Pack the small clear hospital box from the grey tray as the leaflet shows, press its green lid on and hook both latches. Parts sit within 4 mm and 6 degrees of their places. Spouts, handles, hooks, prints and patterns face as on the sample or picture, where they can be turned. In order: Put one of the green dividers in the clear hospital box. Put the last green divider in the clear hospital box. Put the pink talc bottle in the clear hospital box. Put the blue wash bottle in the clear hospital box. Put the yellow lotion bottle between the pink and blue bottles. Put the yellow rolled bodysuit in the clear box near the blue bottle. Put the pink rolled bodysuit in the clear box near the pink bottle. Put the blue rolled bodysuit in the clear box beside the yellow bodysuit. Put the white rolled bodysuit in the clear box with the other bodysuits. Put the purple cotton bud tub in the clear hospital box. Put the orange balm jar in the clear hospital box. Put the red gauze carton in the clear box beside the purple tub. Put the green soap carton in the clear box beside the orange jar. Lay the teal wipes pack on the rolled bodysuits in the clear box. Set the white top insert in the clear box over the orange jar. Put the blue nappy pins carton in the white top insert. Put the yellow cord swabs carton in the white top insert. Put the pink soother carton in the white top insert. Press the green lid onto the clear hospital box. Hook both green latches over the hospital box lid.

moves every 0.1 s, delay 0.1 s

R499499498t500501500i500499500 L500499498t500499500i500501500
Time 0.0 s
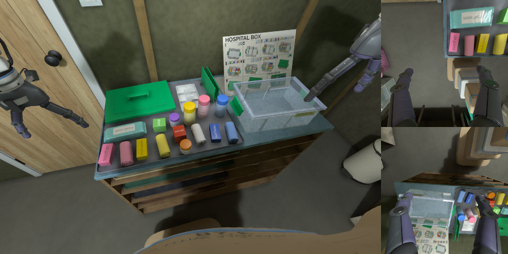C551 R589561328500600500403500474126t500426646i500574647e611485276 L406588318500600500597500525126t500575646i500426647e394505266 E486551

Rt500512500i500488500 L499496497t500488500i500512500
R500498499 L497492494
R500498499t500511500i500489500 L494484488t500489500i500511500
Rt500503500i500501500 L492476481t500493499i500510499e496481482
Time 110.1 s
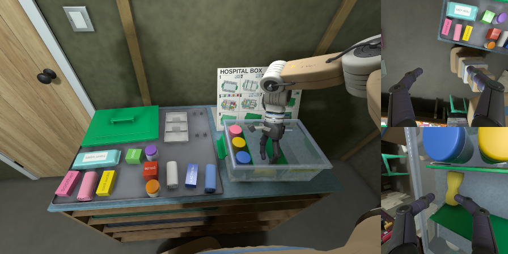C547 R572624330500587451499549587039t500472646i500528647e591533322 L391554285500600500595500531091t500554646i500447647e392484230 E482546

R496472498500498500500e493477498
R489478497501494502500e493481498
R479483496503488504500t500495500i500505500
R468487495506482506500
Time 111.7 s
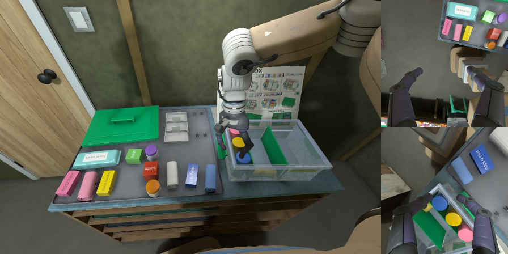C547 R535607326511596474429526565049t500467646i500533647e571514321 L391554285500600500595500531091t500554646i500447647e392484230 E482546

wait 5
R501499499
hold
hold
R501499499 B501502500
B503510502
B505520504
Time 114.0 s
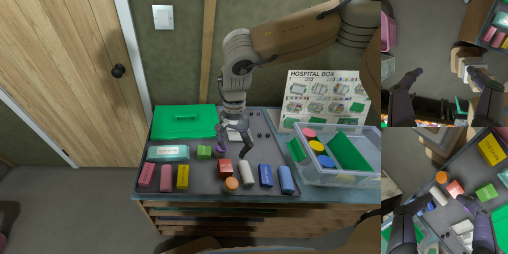C547 R536607326511596474429526565049t500467646i500533647e570514321 L392555285500600500595500531091t500554646i500447647e390484229 E482546

B508529505
B505520504
B502509502
hold
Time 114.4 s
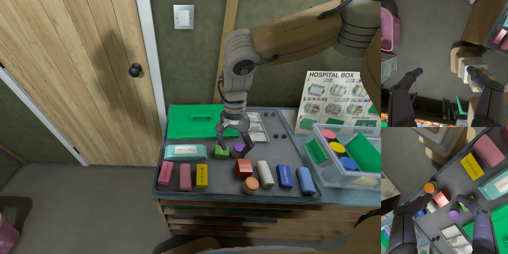C547 R536607326511596474429526565049t500467646i500533647e573514321 L392554285500600500595500531091t500554646i500447647e393484230 E482546

hold
hold
hold
hold
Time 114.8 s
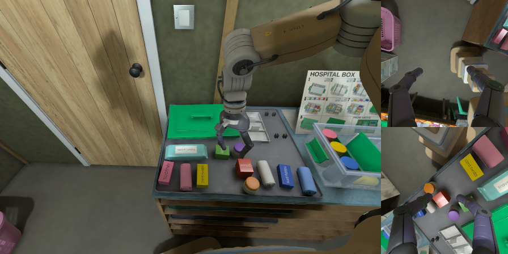C547 R535607327511596474429526565049t500467646i500533647e571514321 L391554285500600500595500531091t500554646i500447647e392484230 E482546

hold
hold
R498501498501498500500
R493504498501495501500
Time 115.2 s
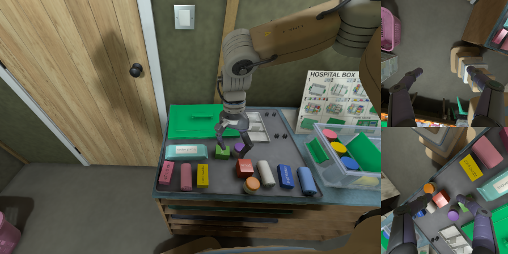C547 R536607326511596474429526565049t500467646i500533647e571514321 L391554285500600500595500531091t500554646i500447647e392484230 E482546

R485508497502491501500
R477512496503486501500
R469517494504481502500
R463521494505477502500
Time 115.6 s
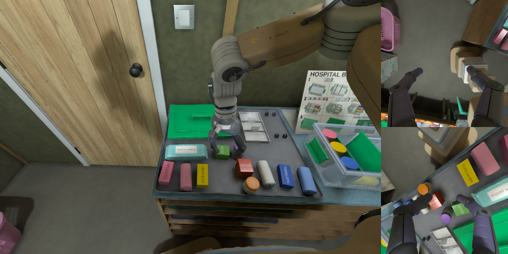C547 R527612326514597479418523553049t500467646i500533647e560516322 L391554285500600500595500531091t500554646i500447647e392484230 E482546

R459524493505474501500
R459524493505474500500
R463521494504477500500e453512486
R470517495504480500500e462512486
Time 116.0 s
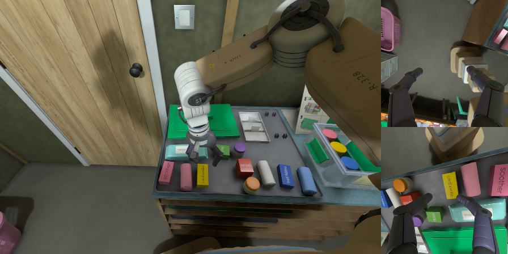C547 R510623323519598492404520519049t500467646i500533647e538523318 L391554285500600500595500531091t500554646i500447647e393484230 E482546

R477513496503485500500e473517490
R483510497502489500500e481518493
R489506498501492500500e486514494
R494503498501495500500e492509497
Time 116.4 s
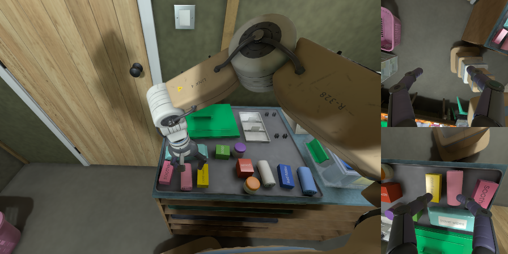C547 R500629322521598499402521499049t500467646i500533647e529529314 L392554285500600500595500531091t500554646i500447647e393484230 E482546

R497502498501497500500
hold
hold
hold
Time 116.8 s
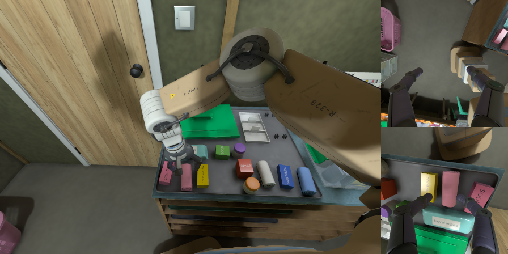C547 R498631322521598501402521495049t500467646i500533647e528531314 L392555285500600500595500531091t500554646i500447647e392485230 E482546

R501499499
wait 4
R502503499500499500500
R502507499
R501512499
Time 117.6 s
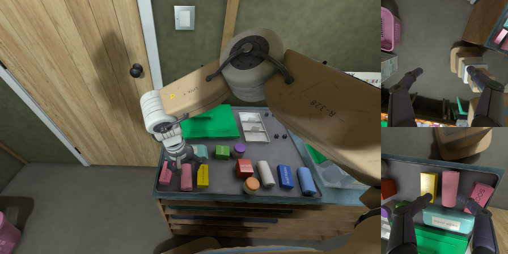C547 R498632322521598501402521495049t500467646i500533647e528532314 L391555285500600500595500531091t500554646i500447647e392485230 E482546

R501515500
R502516500e499520501
R502515499
R502512499
